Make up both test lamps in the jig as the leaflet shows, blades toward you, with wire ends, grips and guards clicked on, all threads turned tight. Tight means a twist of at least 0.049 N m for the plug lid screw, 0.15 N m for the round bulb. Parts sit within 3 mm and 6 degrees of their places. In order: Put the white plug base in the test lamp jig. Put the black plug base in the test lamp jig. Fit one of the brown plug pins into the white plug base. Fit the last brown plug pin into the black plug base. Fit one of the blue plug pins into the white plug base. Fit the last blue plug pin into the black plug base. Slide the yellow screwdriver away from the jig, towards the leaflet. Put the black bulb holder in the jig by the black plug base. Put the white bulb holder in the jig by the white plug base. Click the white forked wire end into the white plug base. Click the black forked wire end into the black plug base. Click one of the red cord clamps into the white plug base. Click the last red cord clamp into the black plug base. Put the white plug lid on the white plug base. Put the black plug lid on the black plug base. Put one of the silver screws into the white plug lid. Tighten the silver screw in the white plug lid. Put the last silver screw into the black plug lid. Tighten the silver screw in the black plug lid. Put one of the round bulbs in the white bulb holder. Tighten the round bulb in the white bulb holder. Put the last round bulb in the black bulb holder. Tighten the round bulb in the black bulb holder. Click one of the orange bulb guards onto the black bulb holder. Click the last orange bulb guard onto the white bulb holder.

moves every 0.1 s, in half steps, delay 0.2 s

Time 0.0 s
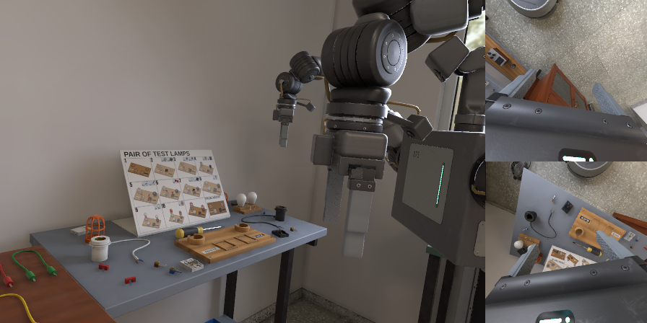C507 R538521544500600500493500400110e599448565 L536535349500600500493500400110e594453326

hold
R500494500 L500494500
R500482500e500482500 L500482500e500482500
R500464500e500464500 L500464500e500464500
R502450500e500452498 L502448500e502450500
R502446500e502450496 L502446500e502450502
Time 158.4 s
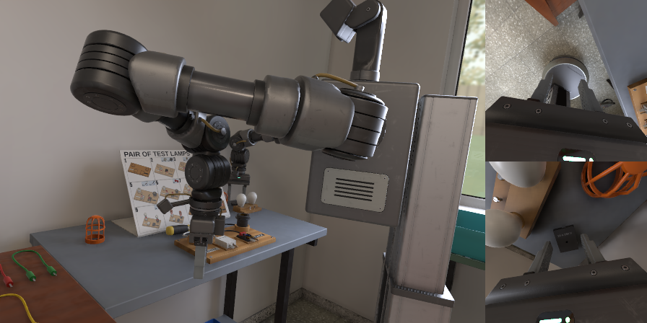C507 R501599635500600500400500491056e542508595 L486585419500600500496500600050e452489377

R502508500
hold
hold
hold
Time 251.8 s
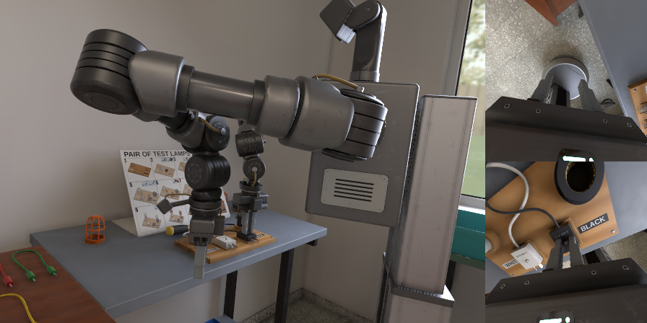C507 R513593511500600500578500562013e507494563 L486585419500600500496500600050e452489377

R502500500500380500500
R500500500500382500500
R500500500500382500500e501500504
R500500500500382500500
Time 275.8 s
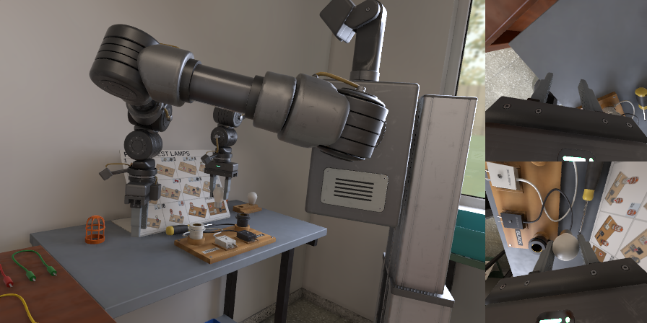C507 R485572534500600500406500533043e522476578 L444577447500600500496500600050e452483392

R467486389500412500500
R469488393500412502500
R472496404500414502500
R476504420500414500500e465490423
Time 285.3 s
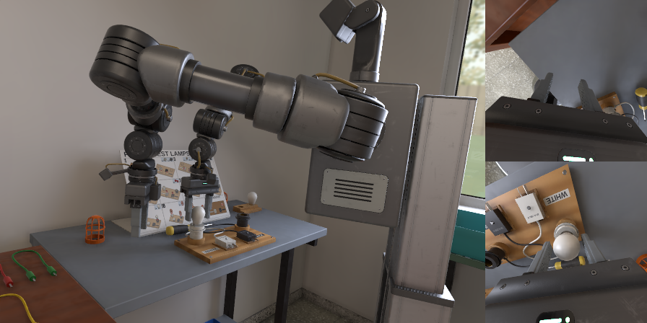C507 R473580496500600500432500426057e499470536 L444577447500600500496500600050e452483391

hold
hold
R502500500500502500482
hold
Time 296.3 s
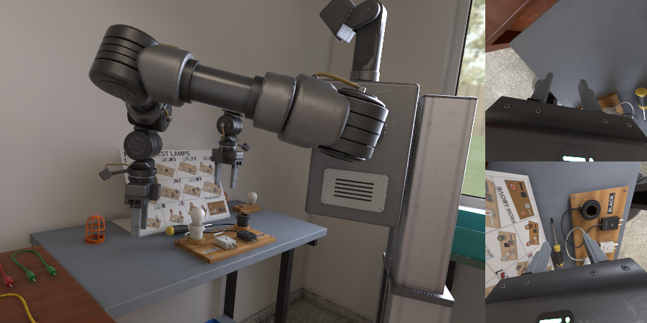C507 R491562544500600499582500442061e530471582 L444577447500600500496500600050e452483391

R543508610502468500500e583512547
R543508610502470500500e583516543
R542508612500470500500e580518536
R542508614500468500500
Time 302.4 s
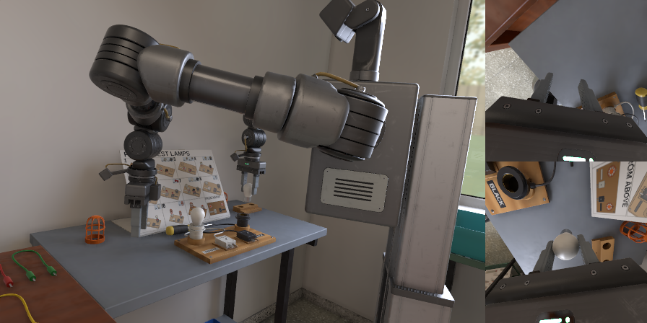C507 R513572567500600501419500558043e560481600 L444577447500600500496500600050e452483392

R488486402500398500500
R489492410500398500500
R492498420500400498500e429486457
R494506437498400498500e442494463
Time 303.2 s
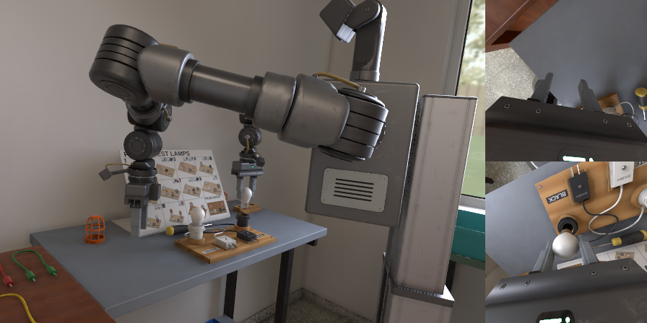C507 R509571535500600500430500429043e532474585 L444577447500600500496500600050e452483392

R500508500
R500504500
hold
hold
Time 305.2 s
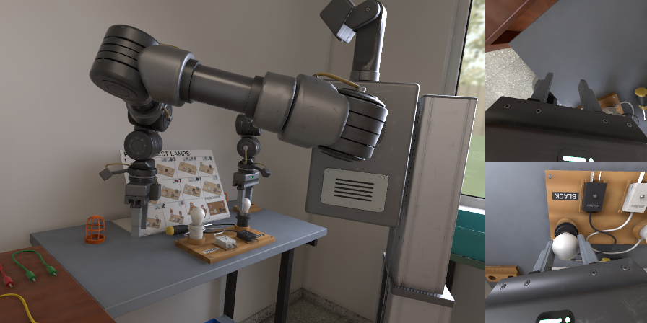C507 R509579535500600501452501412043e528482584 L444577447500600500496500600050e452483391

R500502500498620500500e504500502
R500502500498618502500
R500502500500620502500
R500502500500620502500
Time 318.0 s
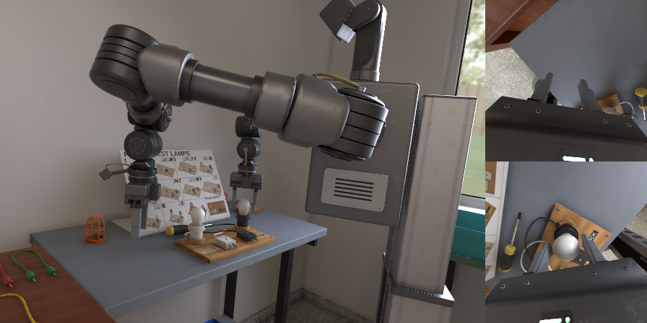C507 R509581535500600500600500496055e528482584 L444577447500600500496500600050e452483391

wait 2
R500500500500502498495
R500500500500516498500
R500500500500534500500
R502500500500544500500
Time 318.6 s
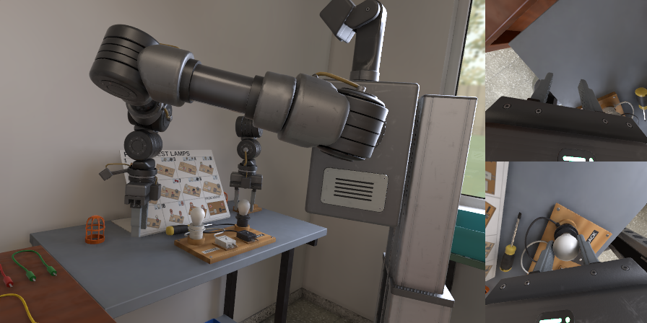C507 R509581535500600500600500495043e528482584 L444577447500600500496500600050e452483392

R500500500500546500500
R500500500500544500500
R500500500500544500500
R500500500500544500500
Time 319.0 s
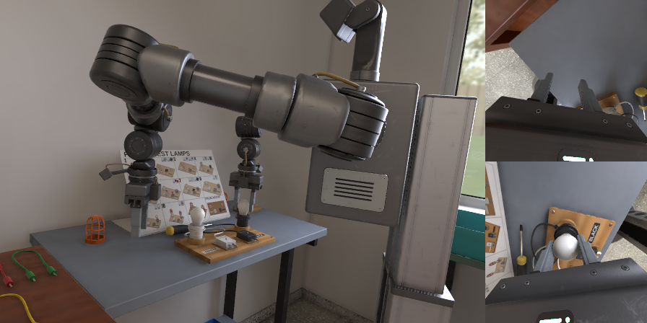C507 R509581535500600500594500466043e528482584 L444577447500600500496500600050e452483391

R500500500500544500500e499494496
R500500500500544500500
R500500500500544500500
R500500500500544500500
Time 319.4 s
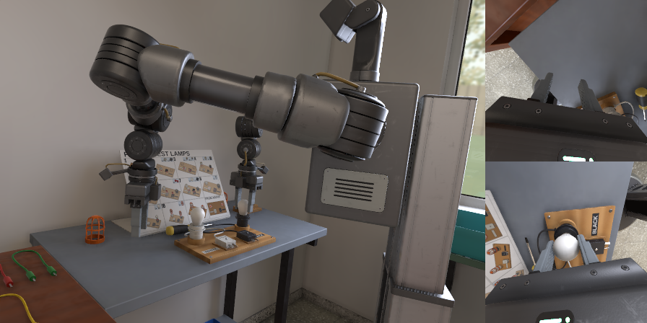C507 R509581535500600500579500439043e528482584 L444577447500600500496500600050e452483391

R500500500500544500500
R500500500500494500500
hold
hold
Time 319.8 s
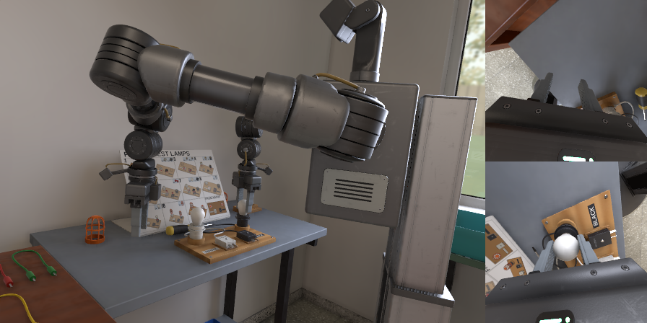C507 R509581535500600500559500420043e528482584 L444576447500600500496500600050e452483391

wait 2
R500500500500498500514
hold
R500500500500500500500
hold
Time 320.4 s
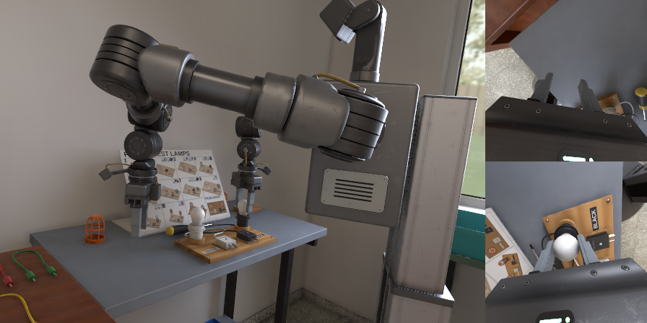C507 R509581535500600500569500427043e528482584 L444577447500600500496500600050e452483391

hold
hold
R500472500500500500519
R500444504
R500424520500498500500e541438511
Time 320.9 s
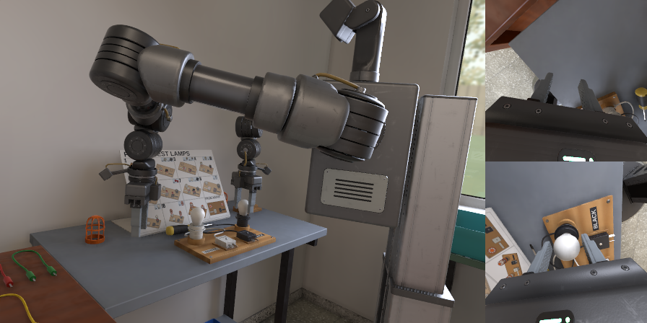C507 R509581535500600500569500427057e528482584 L444577447500600500496500600050e452483391

R497422544500494500500
R492446578500492500500
R489474601500490500500
R490494616500488500500
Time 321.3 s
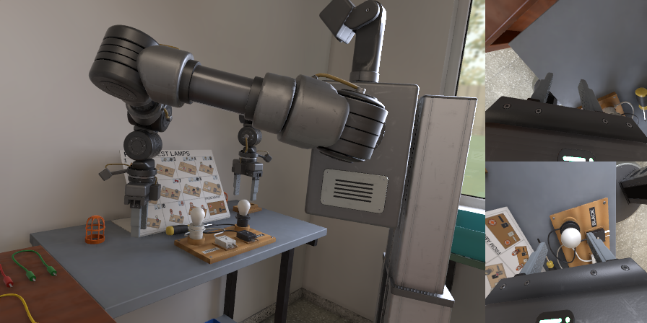C507 R508568539500600500570500428076e536472587 L444577447500600500496500600050e452483391

R488498615500488500500e566512534
R487500617502488500500e557512527
R486500615502488500500e544510520
R485500617502488500500e534512514
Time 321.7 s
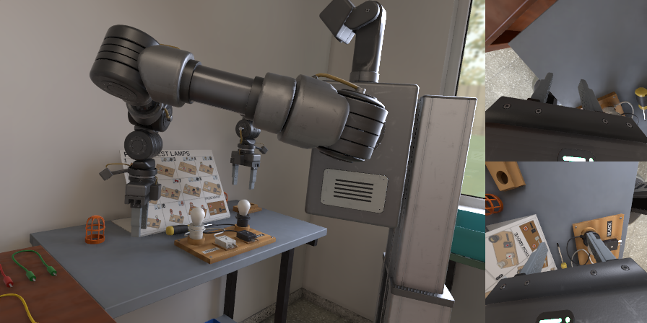C507 R506564561500600499575499434076e551474596 L444576447500600500496500600050e452483391

R485502617502488500500e523508509
R480508614502488500500
R470512611502488500500
R453524601502488500500
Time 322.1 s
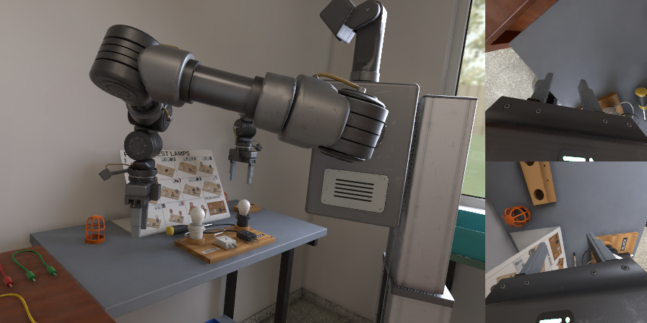C507 R504564584500600499580499441076e559476599 L444577447500600500496500600050e452483391

R437534587502486500500
R429546568504486500500
R434550548504488500500
R450548528502488502500e444542481
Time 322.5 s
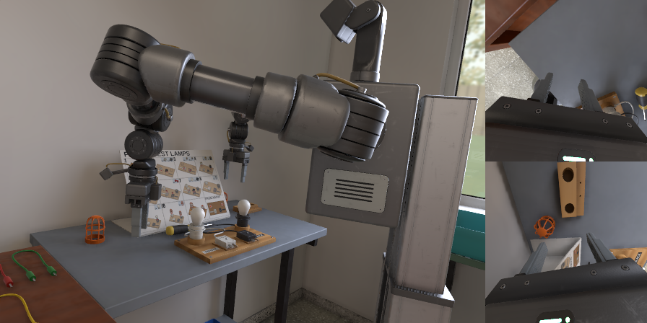C507 R494570606501600499586499449076e548480596 L444576447500600500496500600050e452483391

R470542516502488502500e465542490
R487534506502490502500e480536496
R494524501502492500500e492522499
R498514500
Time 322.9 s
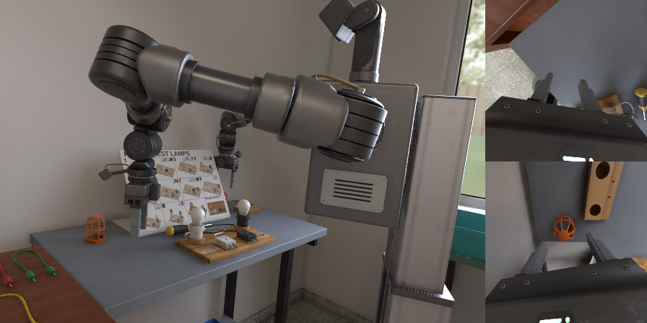C507 R485578611500600499589499455076e540487593 L443577447500600500496500600050e452483391

R498508498
hold
hold
hold
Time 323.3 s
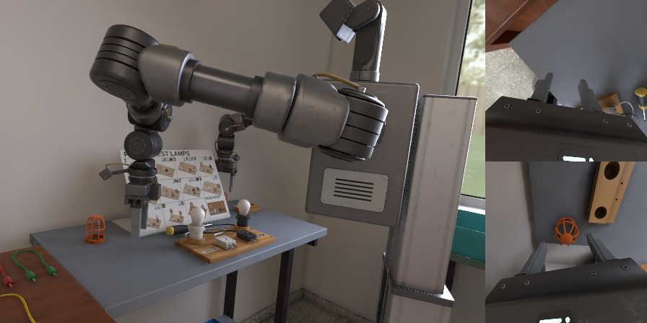C507 R485581612500600500591500459076e539490593 L444577447500600500496500600050e452483391

hold
hold
R500520500
R500542500
R502558500
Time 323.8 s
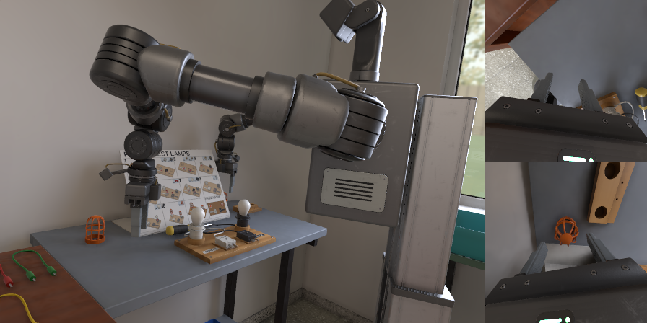C507 R485582612500600500591500459076e539490593 L444577447500600500496500600050e452483391

R500562502e494548501
R502560502
R502552500
R500538500500500502500
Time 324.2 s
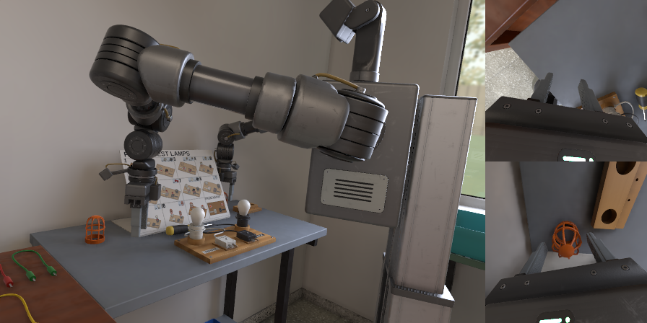C507 R485593612501600500591499459076e537497593 L444577447500600500496500600050e452483391

R500526500
R500516500
R500510500
R500504500
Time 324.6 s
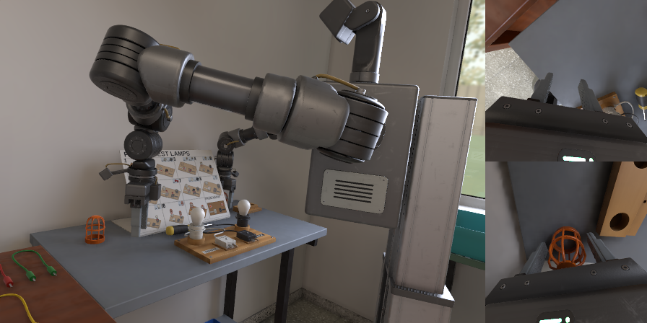C507 R485601612500600500591500458076e537503592 L444576447500600500496500600050e452483391

hold
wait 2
R500500500500500500460
R500500500500500500460
R500500498500500500460
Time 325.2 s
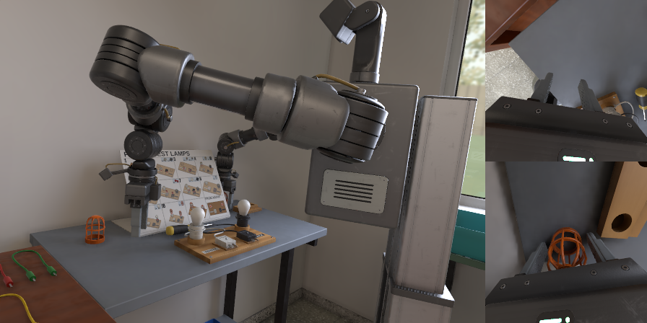C507 R485602612500600500591500458076e536504592 L444577447500600500496500600050e452483391

R500500498500500500460
R500500500500500500460
R500500500500500500490
R500494500500500500490
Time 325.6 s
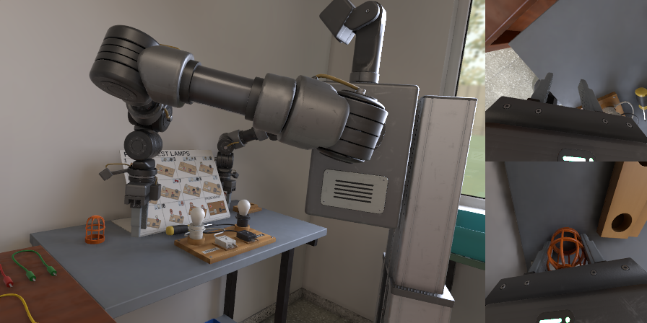C507 R485602612500600500591500458054e536504592 L444577447500600500496500600050e452483391

R504470499500498500490
R509442495500494500500
R522412485500490500500
R537398476500488500500
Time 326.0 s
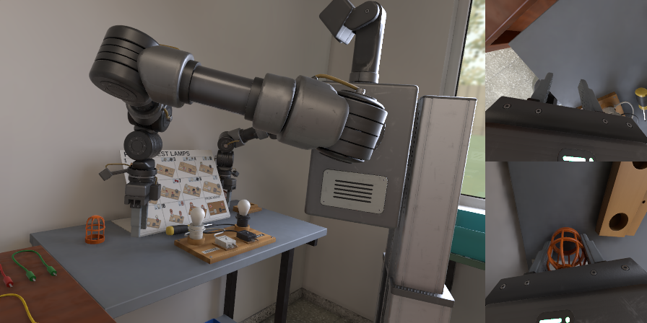C507 R485598612500600500591500459054e537502593 L443577447500600500496500600050e452483391

R548394470500488500500
R555400463500488498500
R555410446498486498500e566440516
R553420430498486498500e557438509
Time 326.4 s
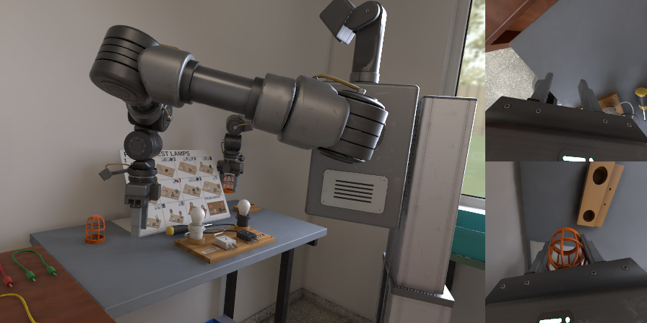C507 R493578607499600500594501467054e548491598 L444577447500600500496500600050e452483391

R544440409498486498500e538450503
R536460392500486498500e519458496
R525480380498486498500e493466489
R517492377498486498500
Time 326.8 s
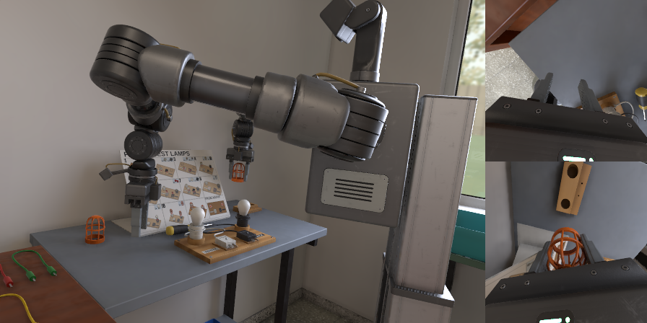C507 R502564592499600501597501476054e560480600 L444576447500600500496500600050e452483391

R513500377498486498500
R513502377498488500500
R514502375498488500500e441482471
R513500377498486500500e430478461
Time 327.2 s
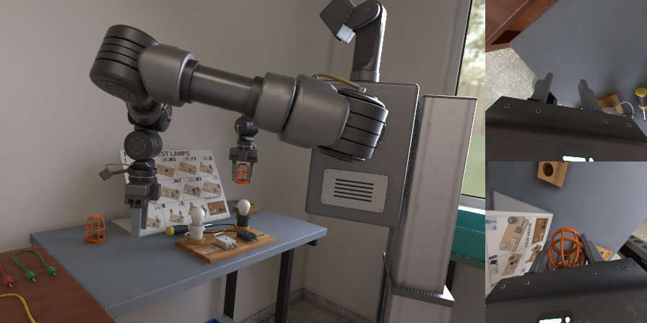C507 R505562568500600501599501485054e556475598 L444577447500600500496500600050e452483391

R513504383498486498500e425482458
R509510394498486498500e425492458
R508520418498486498500e434502462
R507524442498486500500e449508470
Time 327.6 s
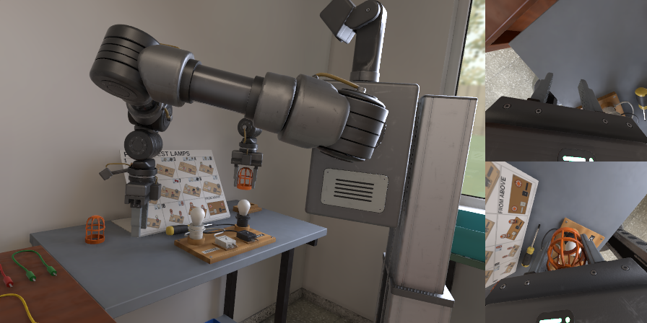C507 R508563545500600501600500494054e543471591 L444576447500600500496500600050e452483391

R504524468498490500500
R502520486498492500500
R500516496
R500510498
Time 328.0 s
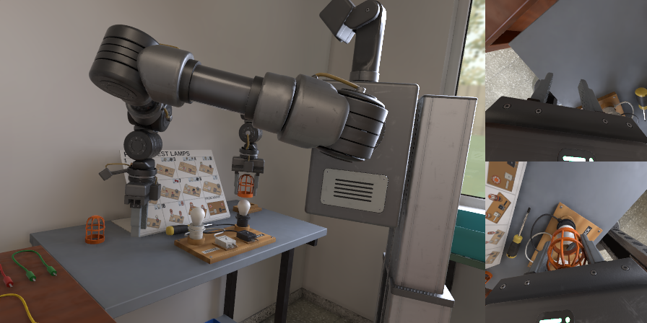C507 R509567535500600500600500503054e533472585 L444576447500600500496500600050e452483391

hold
hold
hold
hold
hold
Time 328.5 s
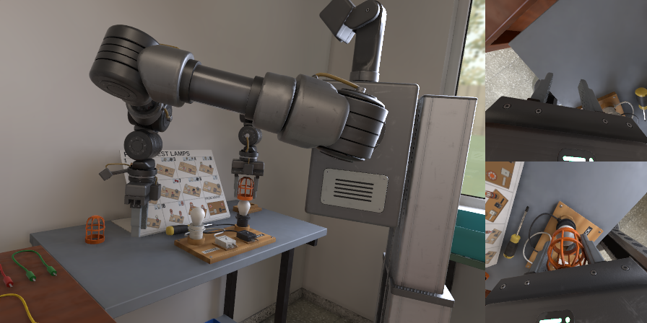C507 R509569534500600500600500504054e532474585 L444577447500600500496500600050e452483391

R500512500
R500526500
R500540500
R500544500
R500544500
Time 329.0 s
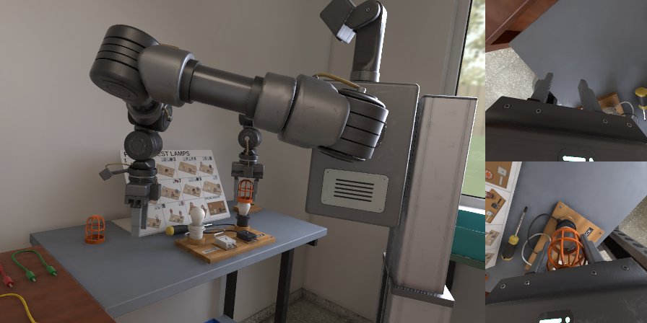C507 R509572534500600500600500504054e531476585 L444577447500600500496500600050e452483391

R500542500
R500534500
R502526500
R500518500
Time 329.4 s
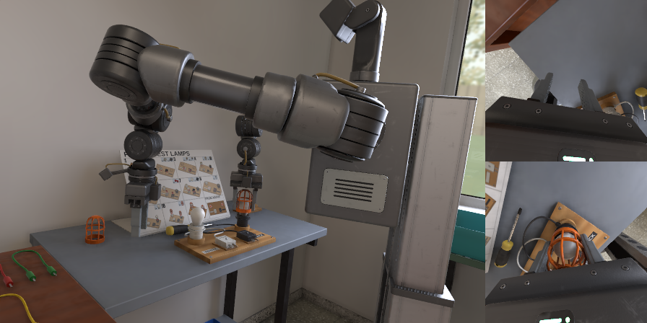C507 R509581534500600500600500504054e528483585 L444577447500600500496500600050e452483391

R500512498
R500508500
hold
hold
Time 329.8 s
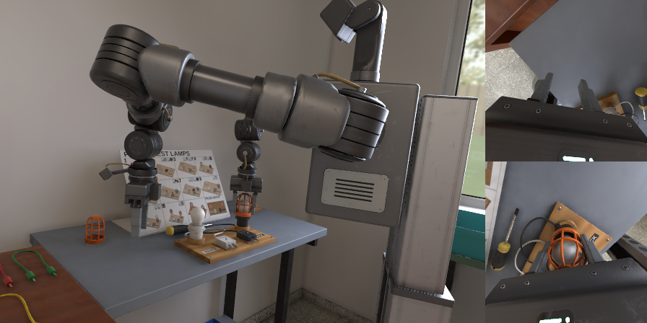C507 R509584534500600500600500504054e528486585 L444576447500600500496500600050e452483391

R500502502
R500498500502500500500
R500496498
hold
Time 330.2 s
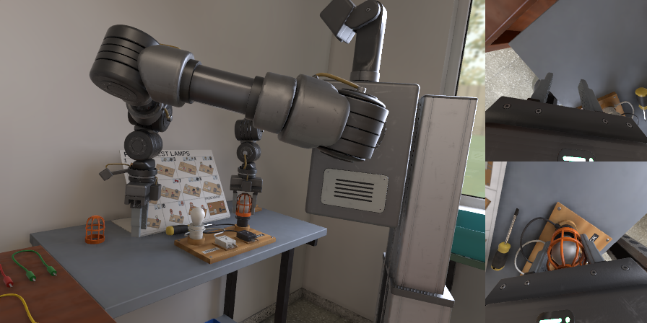C507 R509584534500600500600500504054e528486585 L444577447500600500496500600050e452483391

R500500498e497494496
R500504500
R500506500
R500508500
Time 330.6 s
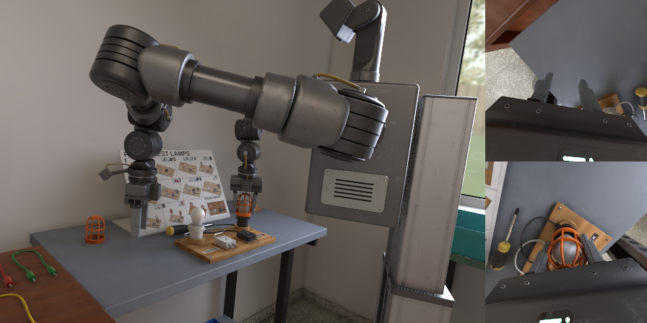C507 R509584534500600500600500504054e527485584 L444576447500600500496500600050e452483391

hold
hold
hold
hold
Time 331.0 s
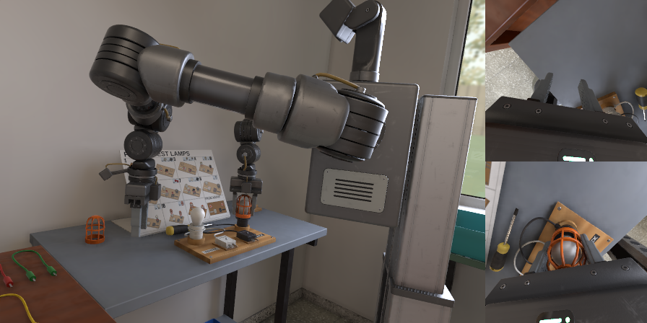C507 R509585534500600500600500504054e526486584 L444576447500600500496500600050e452483391

hold
R500510500
R502520500
R502522500
R500520500
hold
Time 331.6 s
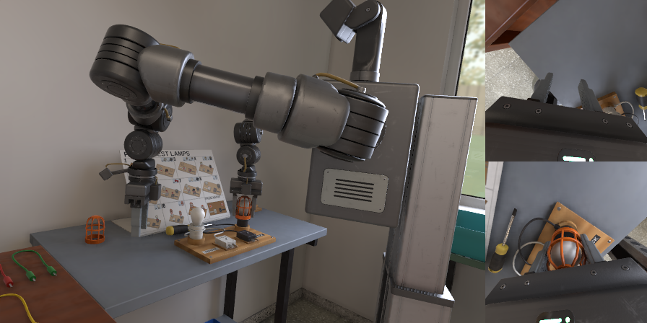C507 R509586534500600500600500504054e526487584 L444576447500600500496500600050e452483391

R500518500
R500510500
R500504500
R500502500
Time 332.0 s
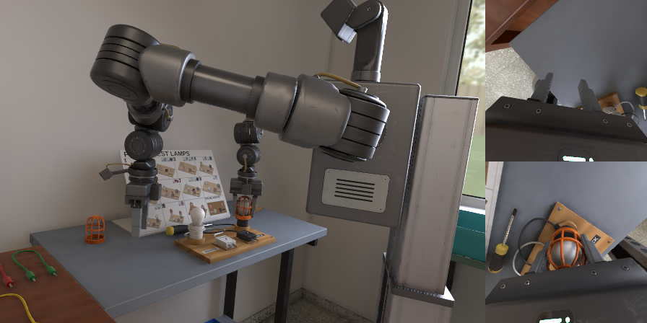C507 R509586534500600500600500504054e526488584 L444577447500600500496500600050e452483391

hold
hold
R500500500
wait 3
R500500500500500500518
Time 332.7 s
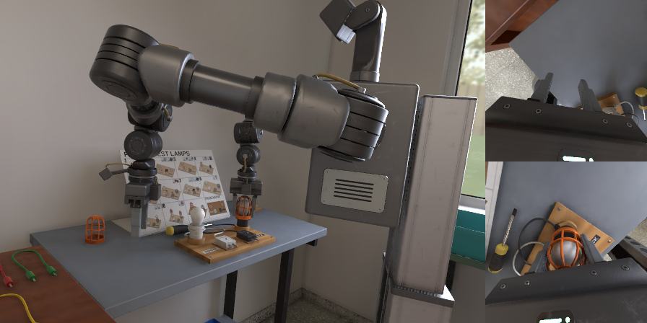C507 R509586534500600500600500504054e526487584 L444576447500600500496500600050e452483391

hold
hold
hold
hold
hold
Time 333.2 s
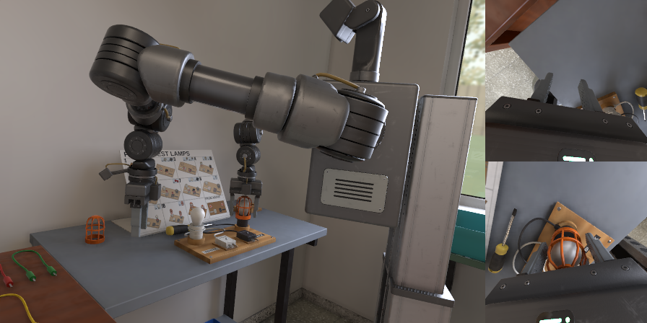C507 R509586534500600500600500504072e526487584 L444576447500600500496500600050e452483391

R500476500
R500450500
R500422500
R502410498
R502412498
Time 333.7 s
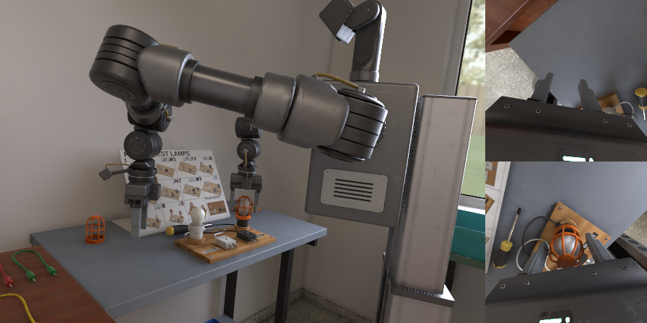C507 R509580534500600500600500504072e528484584 L444577447500600500496500600050e452483391

R502428500e525442497
R500450500e519456496
R500468500
R500484500
